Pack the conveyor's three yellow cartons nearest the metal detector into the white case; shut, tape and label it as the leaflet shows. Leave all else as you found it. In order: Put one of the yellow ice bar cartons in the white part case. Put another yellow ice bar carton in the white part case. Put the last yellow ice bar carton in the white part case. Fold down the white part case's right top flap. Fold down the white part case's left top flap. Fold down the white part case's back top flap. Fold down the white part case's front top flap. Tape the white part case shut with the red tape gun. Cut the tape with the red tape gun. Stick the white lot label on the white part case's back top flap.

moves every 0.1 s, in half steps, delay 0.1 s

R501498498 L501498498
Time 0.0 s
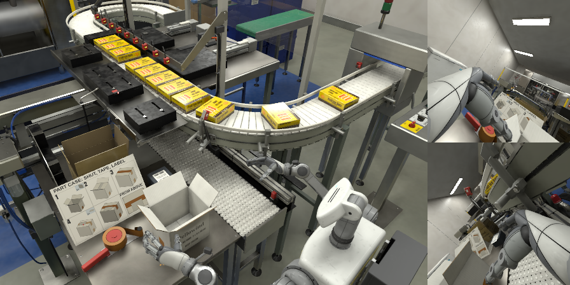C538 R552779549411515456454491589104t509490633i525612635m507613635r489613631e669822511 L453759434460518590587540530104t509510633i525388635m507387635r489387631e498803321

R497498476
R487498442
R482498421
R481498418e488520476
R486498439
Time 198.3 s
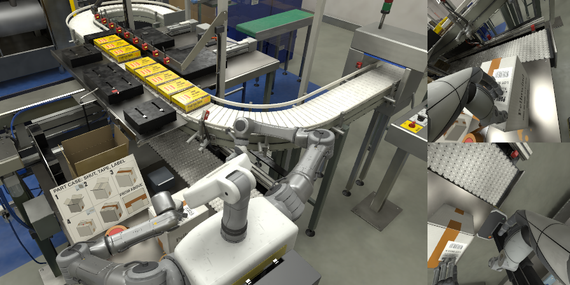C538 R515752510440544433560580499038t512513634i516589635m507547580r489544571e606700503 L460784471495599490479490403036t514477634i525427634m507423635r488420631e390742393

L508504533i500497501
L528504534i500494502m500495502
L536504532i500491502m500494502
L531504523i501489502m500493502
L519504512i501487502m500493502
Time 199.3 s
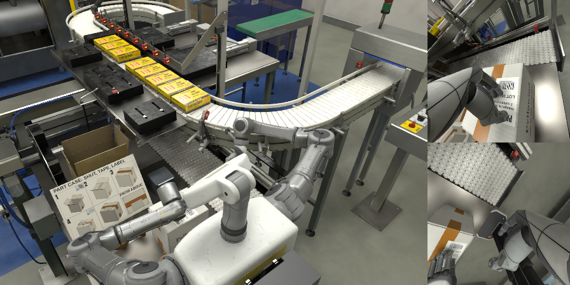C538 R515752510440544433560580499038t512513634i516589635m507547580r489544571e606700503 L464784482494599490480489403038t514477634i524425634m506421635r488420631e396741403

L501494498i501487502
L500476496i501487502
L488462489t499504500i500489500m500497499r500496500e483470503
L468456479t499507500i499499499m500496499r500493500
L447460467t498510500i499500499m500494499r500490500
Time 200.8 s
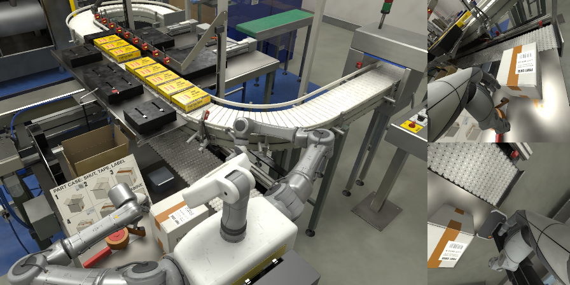C538 R515752510440544433560580499038t512513634i516589635m507547580r489544571e606700503 L426764459494599489479488403079t511497634i525402636m506401636r488401631e371721369

hold
hold
hold
hold
hold
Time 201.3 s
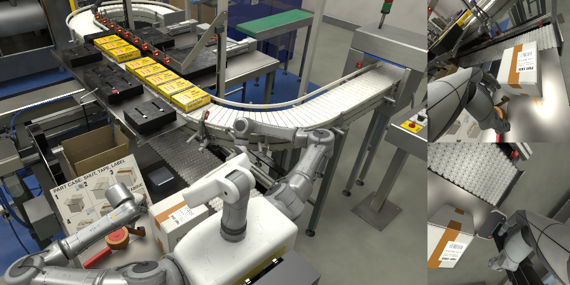C538 R515752511440544433560580499038t512513634i516589635m507547580r489544571e606700503 L425764459494599489480488403079t511497634i525402636m506401636r488401631e371721368

L499500497
hold
hold
hold
hold
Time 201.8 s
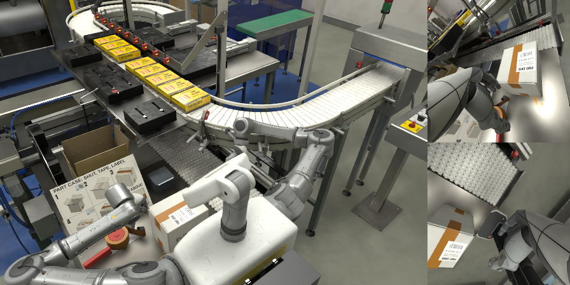C538 R515752511440544433560580499038t512513634i516589635m507547580r489544571e606700503 L425764459494599489480488403079t511497634i525402636m506401636r488401631e371721368

done
